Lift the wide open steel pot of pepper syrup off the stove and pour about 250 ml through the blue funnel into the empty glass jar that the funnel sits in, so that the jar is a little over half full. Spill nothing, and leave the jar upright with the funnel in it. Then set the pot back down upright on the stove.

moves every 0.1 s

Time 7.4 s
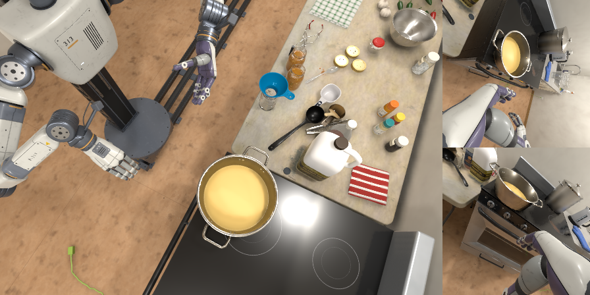C571 R413705309500600500585500447096t515488623i521606624m504606625r487607622l472604602e323687286 L476649349441481422463420547096t515512623i521394624m504394625r487393622l472396602e480661477

L544455483480480567500e502519491
Re500499500 L559464490480481570500e501519491
L574476497480481573500
L581489504480482573500
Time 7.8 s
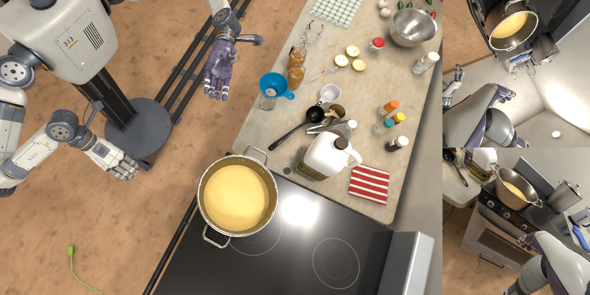C571 R413705309500600500585500447096t515488623i521606624m504606625r487607622l472604602e323687286 L506633346516432428530434569096t515512623i521394624m504394625r487393622l472396602e481669473

L584504506479483574500
L582514502477484575500
L571520495475486574500
L555522485474487570500
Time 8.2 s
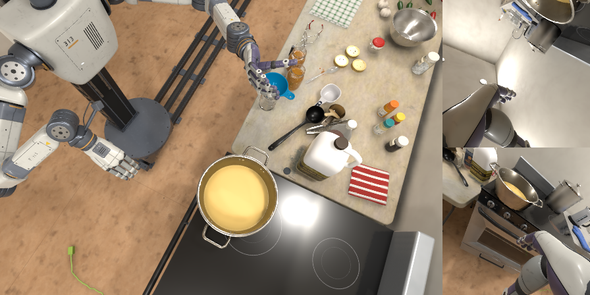C571 R413705309500600500585500447096t515488623i521606624m504606625r487607622l472604602e323687286 L542641347588476459545512589096t515512623i521394624m504394625r487393622l472396602e481674464

L538525477474487567500e498497452
L521529472475488563500e496493451
L506531471478488558500e493493454
L495533471481488554500e491491458
